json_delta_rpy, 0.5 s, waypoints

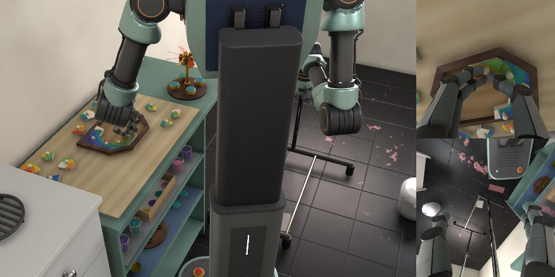R 259 -242 969, 0 0 -100, 0 100 0, 126, tips 0 -75 146, 12 74 147, -12 74 147. L 350 362 853, 1 -6 -100, -66 75 -5, 3, tips 0 11 145, 12 -11 147, -12 -6 146. Base. Camera -1055 220 1955, 77 -9 -63, -10 -99 1

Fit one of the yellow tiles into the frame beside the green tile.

{"right": {"position": {"x": 0.4, "y": 0.1, "z": -0.1}}, "left": {"position": {"x": -2.6, "y": 0.3, "z": -7.0}, "rotation": {"roll": -0.4, "pitch": 0.3, "yaw": 0.5}, "grip": 0.00, "thumb": {"thumb_x": 0.0, "thumb_y": -3.6, "thumb_z": -1.4}, "index": {"index_x": 0.0, "index_y": 5.6, "index_z": -2.0}, "middle": {"middle_x": 0.0, "middle_y": -0.6, "middle_z": -0.1}}, "base": {"forward": 0.1, "left": 0.0, "turn_left": 0.0}}
